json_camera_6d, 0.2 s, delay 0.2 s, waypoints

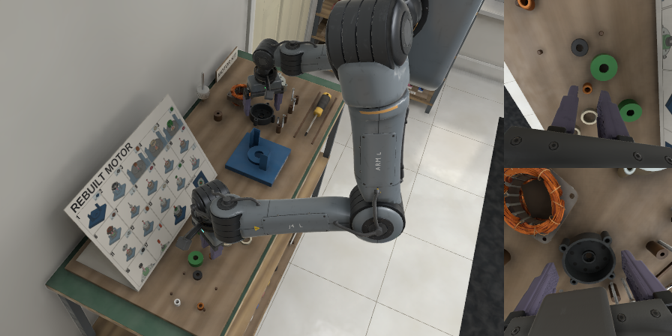R 31 -191 1492, -6 63 77, 95 -19 23, 91. L -100 197 1158, -6 63 77, -62 -63 46, 29. Base. Camera 1087, 6 -63 -78
{"right": {"position": [0.031, -0.191, 1.492], "rotation": [-0.295, -0.751, 0.590, 0.954, -0.193, 0.230], "gripper": 0.091}, "left": {"position": [-0.100, 0.197, 1.158], "rotation": [-0.782, 0.449, -0.432, -0.619, -0.633, 0.464], "gripper": 0.029}, "base": [0.000, 0.000, 0.000]}

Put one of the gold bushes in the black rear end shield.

{"right": {"position": [0.031, -0.175, 1.512], "rotation": [-0.302, -0.752, 0.585, 0.951, -0.194, 0.242], "gripper": 0.091}, "left": {"position": [-0.100, 0.197, 1.158], "rotation": [-0.782, 0.450, -0.432, -0.620, -0.633, 0.464], "gripper": 0.029}, "base": [0.000, 0.000, 0.000]}
